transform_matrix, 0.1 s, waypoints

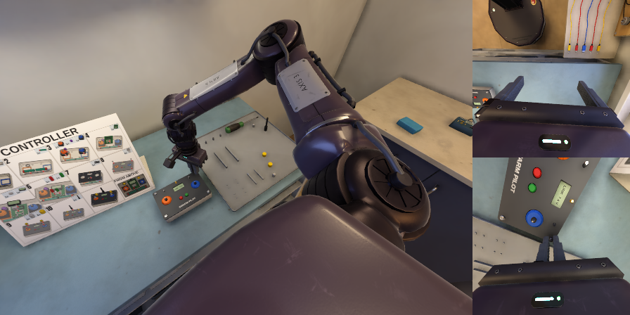R 506 -236 55, 1 0 -100, 94 34 1, 7. L 337 279 232, 0 0 -100, 24 97 0, 110. Base. Head -46 52. Camera 108 -54 650, 43 -45 -78, -72 -70 0
right matrix: -0.340 0.940 0.006 0.506 0.940 0.340 0.001 -0.236 -0.001 0.006 -1.000 0.055; gripper: 0.007
left matrix: -0.970 0.242 -0.003 0.337 0.242 0.970 0.001 0.279 0.003 0.000 -1.000 0.232; gripper: 0.110
base: 0.000 0.000 0.000
head: -0.800 0.900

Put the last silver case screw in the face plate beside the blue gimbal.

right matrix: -0.329 0.944 0.002 0.506 0.944 0.329 -0.004 -0.235 -0.005 0.001 -1.000 0.055; gripper: 0.000
left matrix: -0.970 0.242 -0.003 0.337 0.242 0.970 0.001 0.279 0.003 0.000 -1.000 0.233
base: 0.000 -0.001 0.000
